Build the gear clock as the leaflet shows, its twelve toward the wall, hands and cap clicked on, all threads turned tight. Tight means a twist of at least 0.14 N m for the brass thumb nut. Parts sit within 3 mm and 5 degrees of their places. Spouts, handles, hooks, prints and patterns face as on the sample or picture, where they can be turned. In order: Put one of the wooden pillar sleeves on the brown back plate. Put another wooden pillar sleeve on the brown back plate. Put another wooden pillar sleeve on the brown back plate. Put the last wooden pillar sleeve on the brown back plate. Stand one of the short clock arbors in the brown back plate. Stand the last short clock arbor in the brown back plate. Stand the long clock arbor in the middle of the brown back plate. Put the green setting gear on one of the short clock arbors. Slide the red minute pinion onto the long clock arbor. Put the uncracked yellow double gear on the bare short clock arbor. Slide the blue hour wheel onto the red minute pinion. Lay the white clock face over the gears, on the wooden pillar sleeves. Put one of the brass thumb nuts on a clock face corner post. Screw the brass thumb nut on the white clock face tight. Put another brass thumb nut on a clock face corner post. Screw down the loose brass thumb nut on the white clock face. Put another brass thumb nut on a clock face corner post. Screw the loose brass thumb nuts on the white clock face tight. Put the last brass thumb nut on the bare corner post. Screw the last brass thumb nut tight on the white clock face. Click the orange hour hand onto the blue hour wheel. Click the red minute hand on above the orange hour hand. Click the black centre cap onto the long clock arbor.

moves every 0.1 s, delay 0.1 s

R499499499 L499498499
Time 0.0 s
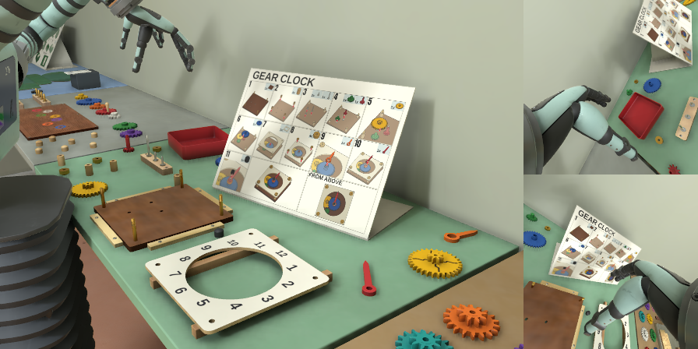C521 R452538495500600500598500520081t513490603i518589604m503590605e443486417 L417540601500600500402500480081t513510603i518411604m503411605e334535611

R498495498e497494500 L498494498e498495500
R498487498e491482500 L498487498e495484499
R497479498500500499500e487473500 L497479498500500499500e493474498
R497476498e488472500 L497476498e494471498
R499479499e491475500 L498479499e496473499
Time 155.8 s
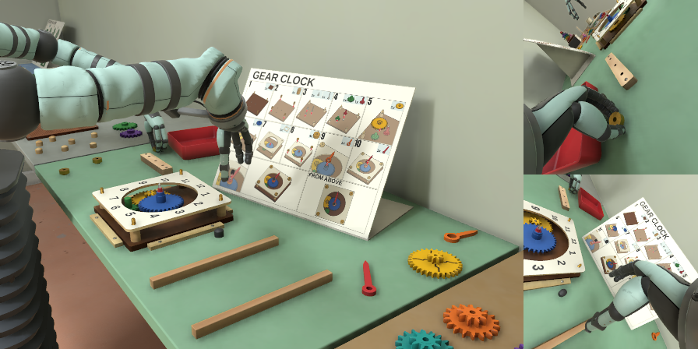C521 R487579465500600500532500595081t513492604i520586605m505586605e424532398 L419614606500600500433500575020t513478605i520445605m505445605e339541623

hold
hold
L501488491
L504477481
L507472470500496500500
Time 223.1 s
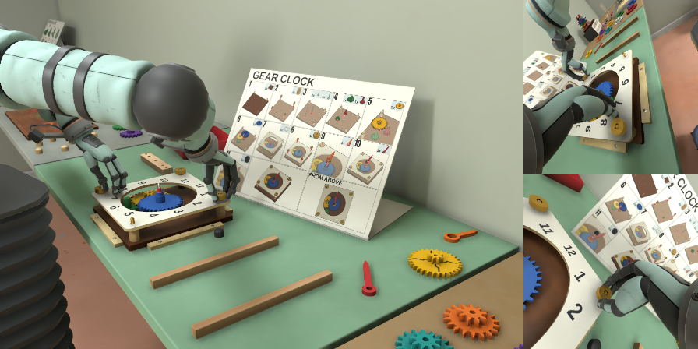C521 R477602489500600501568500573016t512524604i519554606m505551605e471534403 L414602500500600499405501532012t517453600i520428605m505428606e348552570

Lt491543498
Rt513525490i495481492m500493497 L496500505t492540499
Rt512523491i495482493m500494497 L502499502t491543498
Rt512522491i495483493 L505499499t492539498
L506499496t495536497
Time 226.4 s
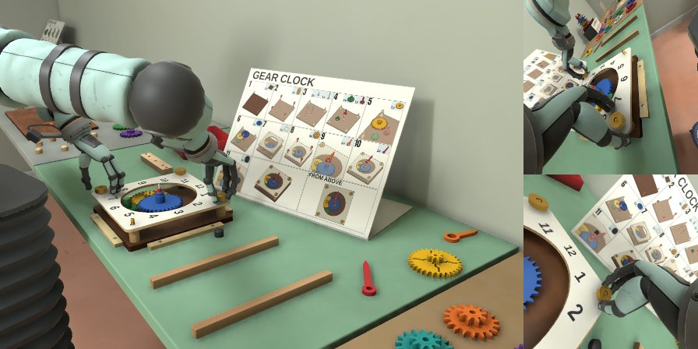C521 R477603489500600500569500573020t509522604i522555606m504552606e471534402 L412602502500600500405500532053t513493605i520428605m505428606e347552570

Rt503495500i500507500m500507500
Rt502489500i500512499m500514500
Rt501492500i498513499m501516500
Rt501496500i498508499m501508500
R499498500500499500500i499500500m501501500
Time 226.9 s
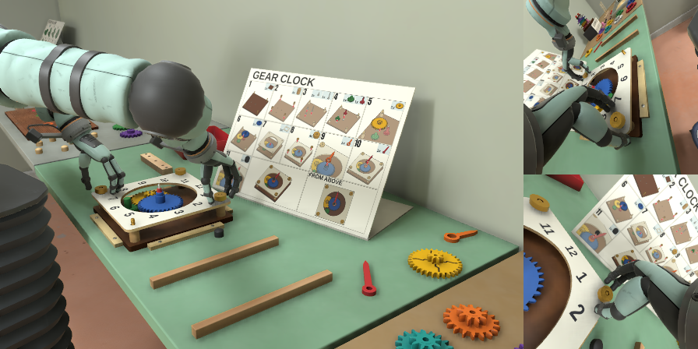C521 R477603490500600500569500572042t512513604i521568605m505567605e471534403 L412602502500600500405500532053t513493605i520428605m505428606e348552570

R499498500500492500500
R499497500500485500500i500497500m500498500
R499497499500482500500
R499498500500482500500i500499500
R498498500500482500500
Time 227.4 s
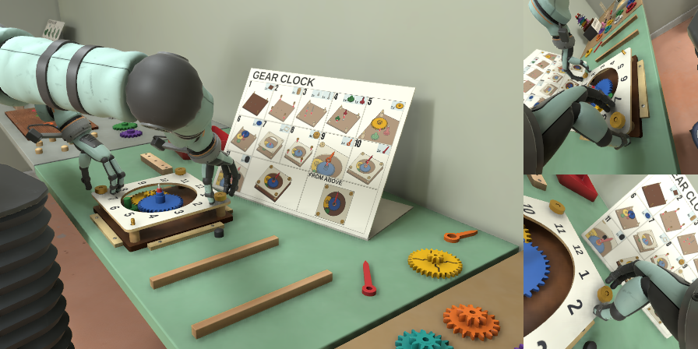C521 R477602489500600500554500584041t513513604i520566605m505566605e471531401 L412602502500600500405500532053t513493605i520428605m505428606e348552570

R498498500500482500500
R499498500500482500500
R499498500500481500500
R499499499500481500500
R499499499500482500500
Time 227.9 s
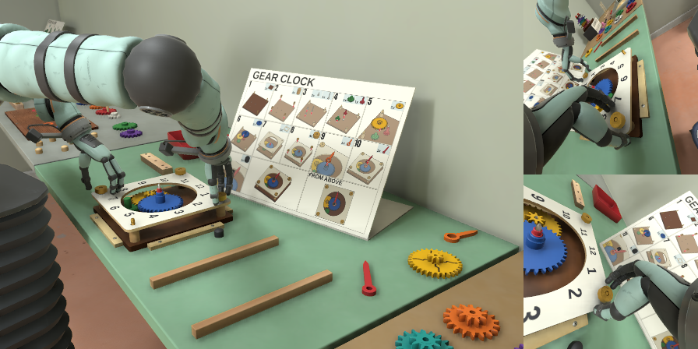C521 R477602489500600500518500598040t513513604i520566605m505566605e471525401 L412602502500600500405500532053t513493605i520428605m505428606e348552570

R498498500500482500500
R498498500500481499500
R498498500500481499500
R498498500500481500500
R499499500500481500500
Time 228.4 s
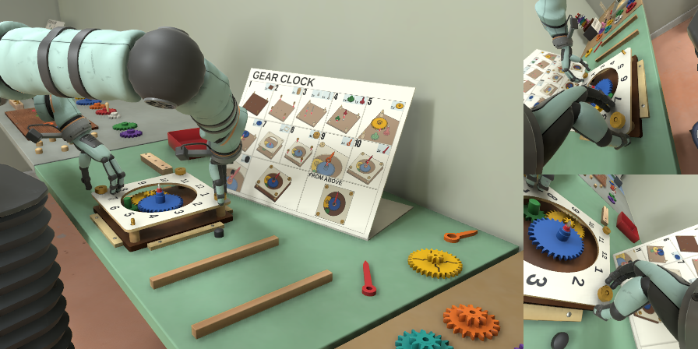C521 R477602489500600500486500599040t513513604i520566605m505566605e472525403 L412602502500600500405500532053t513493605i520428605m505428606e348552570

R499499500500483500500
R498498500500489500500
hold
hold
R499498500t500503500i500497500m500497500 L498499500t500497500i499503500m500503499
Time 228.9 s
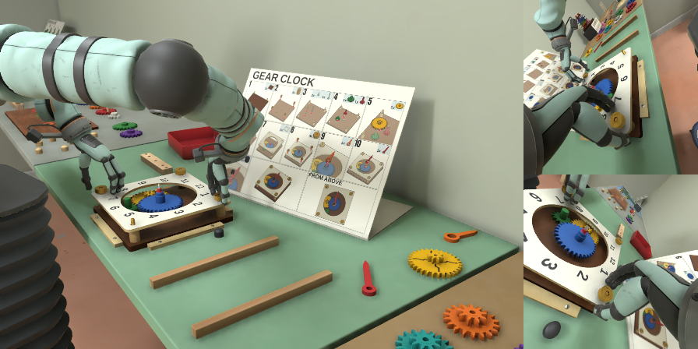C521 R477602489500600500463500593040t513513604i520566605m505566605e472528404 L412602502500600500405500532053t513493605i520428605m505428606e348552570

R499498501t500508500i500492500m500492500 L498499499t500492500i499509500m500509499
R499498501t500512500i500488500m500488500 L498499499t500488500i500513500m500512500
Rt500511500i500489500m500489500 Lt500489500i500512500m500512500
Rt500502500i499499500m500499500 Lt500489500i500512500m500512500
Rt501511497i499495498m500496498 Lt500489500i500505500m500505500
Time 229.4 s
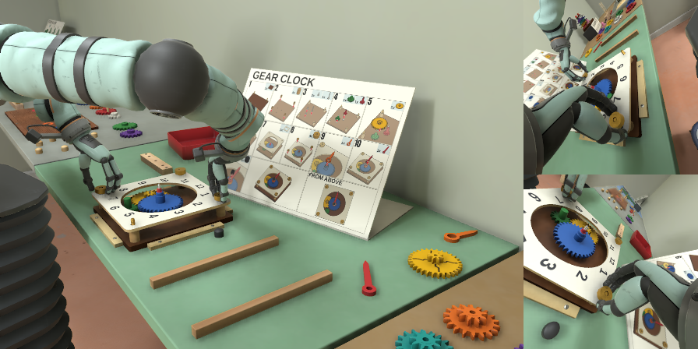C521 R477602490500600500463500593021t513522605i521556606m505555605e472528405 L412602501500600500405500532031t513483605i520440605m505439605e347552570

Rt502523491i498489496m499490495 Lt500496500i500505500m500505500
Rt503529488i498485495m499486494 Lt500495498i499504499m500503499
Lt501483494i499509497m499509496
Rt504528488i498483495m500485494 Lt503472488i498514494m499513493
Rt503522492i498487496m500489496 Lt503470486i498515494m499514493
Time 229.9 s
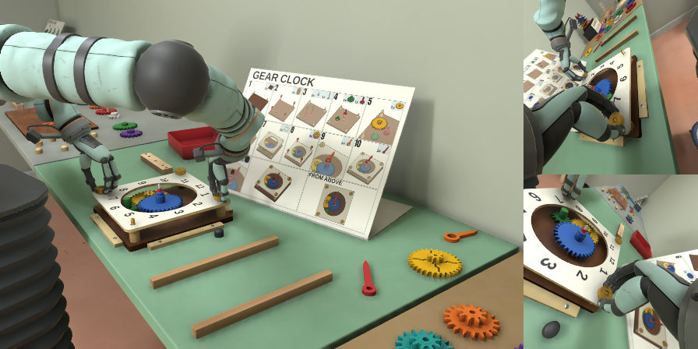C521 R477602490500600500463500593018t512524604i521555605m505554605e472528405 L412602501500600500405500532018t513477604i520446605m505447604e347552570

Rt503520493i498488497m500491497 Lt503470487i497516494m500514494
Rm500491496
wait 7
R499498501
hold
hold
R498498500500508500500 L499499500500508500500
R498498500500515500500 L499499500500516500500e503485505
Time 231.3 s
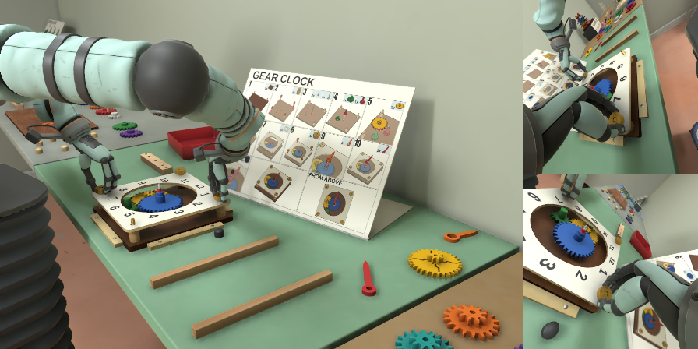C521 R477602490500600500468500595018t512524604i520555605m505554605e472527404 L412603501500600500407500536018t514477604i520446605m505447605e347551571

R498499500500517500500i498489496 L498498500500518500500
R498498500500517500500t505524491i498488496m499490496 L498498500500518500500
R498498500500517500500t507527489i497486495m499488495 L498498499500518500500t499470487i498517494
R499498500500517499500t509530486i497485494m499487494 L498498499500518500500
R499498500500517499500 L498498499500518500500
